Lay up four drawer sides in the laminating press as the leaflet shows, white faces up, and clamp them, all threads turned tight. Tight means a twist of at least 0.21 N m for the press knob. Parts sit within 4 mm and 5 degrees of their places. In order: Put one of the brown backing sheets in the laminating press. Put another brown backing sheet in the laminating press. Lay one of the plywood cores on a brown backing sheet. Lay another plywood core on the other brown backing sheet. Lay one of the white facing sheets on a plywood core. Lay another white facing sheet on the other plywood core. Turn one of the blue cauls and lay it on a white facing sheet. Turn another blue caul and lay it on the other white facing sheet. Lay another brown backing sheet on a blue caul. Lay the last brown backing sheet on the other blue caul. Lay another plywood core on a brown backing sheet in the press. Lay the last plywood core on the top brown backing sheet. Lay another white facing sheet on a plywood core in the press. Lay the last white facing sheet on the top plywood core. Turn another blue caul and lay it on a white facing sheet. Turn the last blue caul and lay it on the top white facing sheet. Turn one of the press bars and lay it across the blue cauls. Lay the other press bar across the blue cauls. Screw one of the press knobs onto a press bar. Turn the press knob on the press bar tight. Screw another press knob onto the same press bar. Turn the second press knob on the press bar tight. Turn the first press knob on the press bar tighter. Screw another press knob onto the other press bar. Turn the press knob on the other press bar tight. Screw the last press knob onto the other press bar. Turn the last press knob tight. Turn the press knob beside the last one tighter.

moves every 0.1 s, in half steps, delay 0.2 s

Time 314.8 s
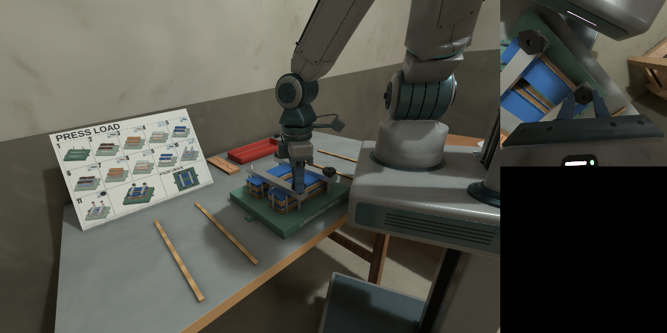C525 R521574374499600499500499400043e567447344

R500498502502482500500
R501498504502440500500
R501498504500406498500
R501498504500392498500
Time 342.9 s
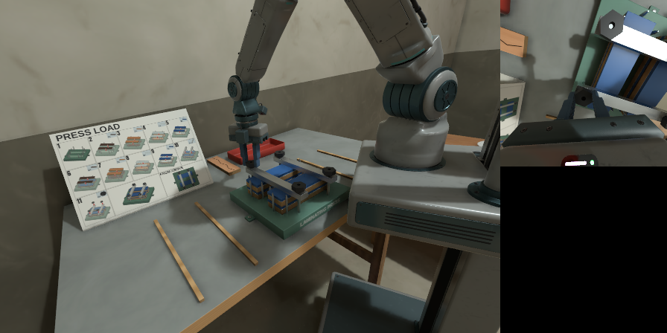C525 R492574415499600500581501442030e536452372

R500500500500614498500
R500498502500616498500
R500498502500612498500
R500498502500578498500
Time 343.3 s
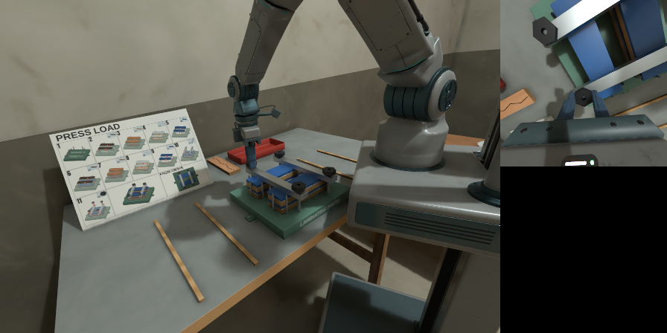C525 R492574415499600500513500401030e533458362

R500498500500534500500
hold
hold
R500498500500500498513
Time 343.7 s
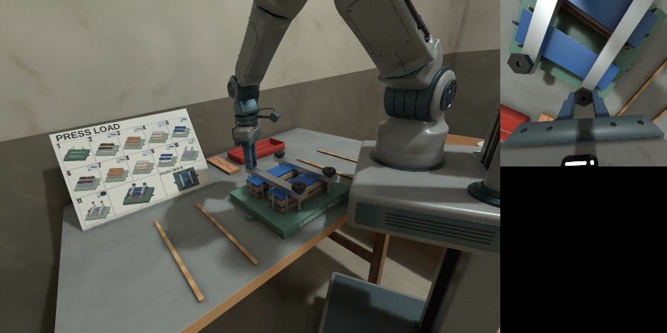C525 R492574414499600500468500405030e531462356

hold
hold
hold
R502500502500482500500e500498502
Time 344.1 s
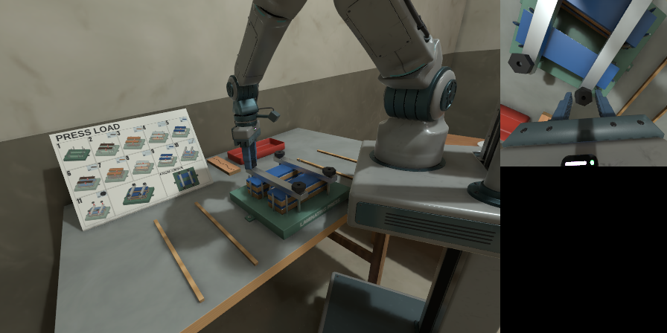C525 R492574415500600500468500405043e531462356

R500500502500440500500
R500500500500402500500
R500500500498384500500
R502500500498382500500
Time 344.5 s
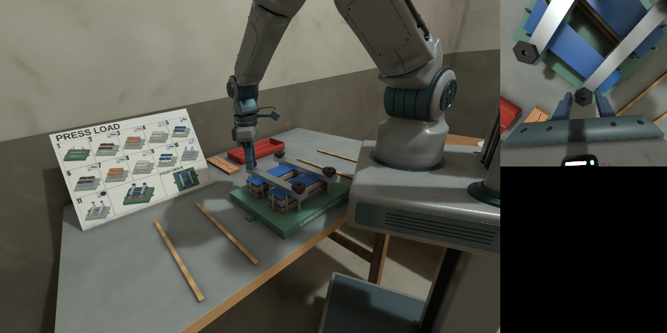C525 R492574415500600500495500400043e531461357

R500500500500384500500e515472542
R500500500500384500500
R500500500498382500500
R500498502498382500500
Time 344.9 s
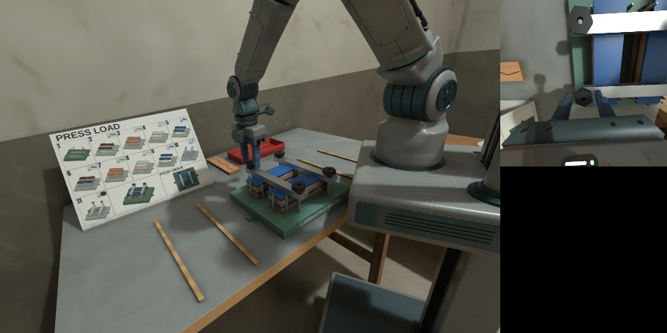C525 R492574415500600500571500429043e534455367

R500498502498384500500e515482540
R500500498500384500500
R500500498500382500500
R500500500498382500500
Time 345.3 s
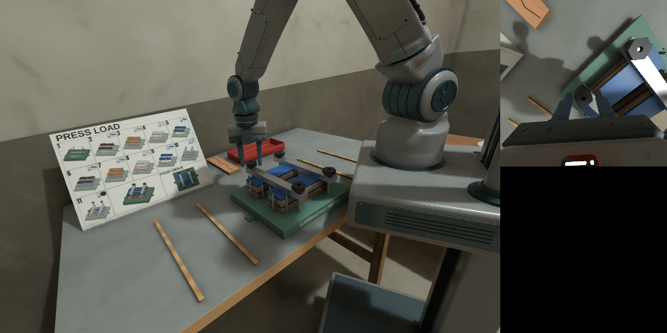C525 R492574415500600500600500505043e537450376

R502500502498384500500
R500500500500384500500
R500500500500382500500
R500498500498382500500e509494531
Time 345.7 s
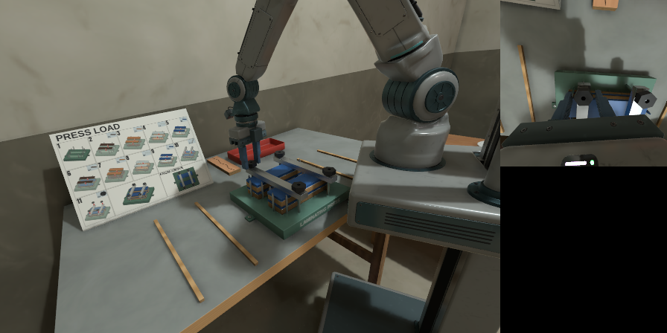C525 R492574415500600500563500578043e540448385

R500498500498384500500
R500500500500384500500
R500500500500384500500
R500500500500400500500
